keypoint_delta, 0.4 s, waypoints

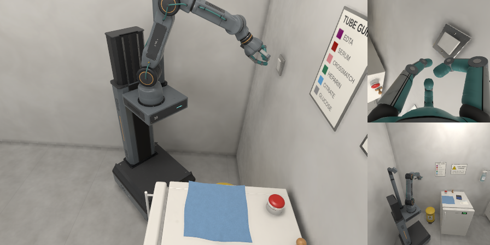R 421 493 1129, 70 71 -5, 70 -71 -8, 9, tips 0 0 147, 16 9 108, -16 9 108. Camera 1713, 1 62 79, 100 -2 0

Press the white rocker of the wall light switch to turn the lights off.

R555504537496502501502496500t500499499i501500500m499500500
